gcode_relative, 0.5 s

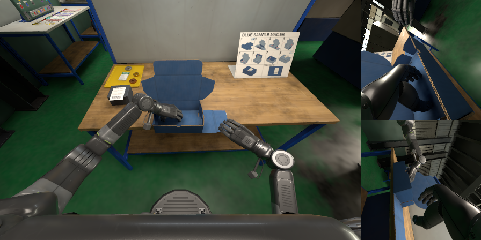R 395 -213 933, 83 26 -49, 9 81 58, 41, tips 15 19 125, 21 75 125, 4 75 126, -12 76 121, -27 77 109. L 504 51 868, 32 -2 -95, -1 100 -2, 72, tips 15 -3 125, 21 -90 125, 4 -90 125, -12 -91 122, -27 -93 108. Base. Head 0 52. Camera 68 0 1429, 61 0 -79, 0 -100 0

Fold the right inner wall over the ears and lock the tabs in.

T1 G91 G1 X-8.8 Y-24.0 Z-64.1 A15.9 B-10.1 C-8.2 S41.2
T2 G91 G1 X0.0 Y0.0 Z0.0 A0.0 B0.0 C0.0 S79.6
T2 M100 (thumb) 0.0 0.1 -1.0
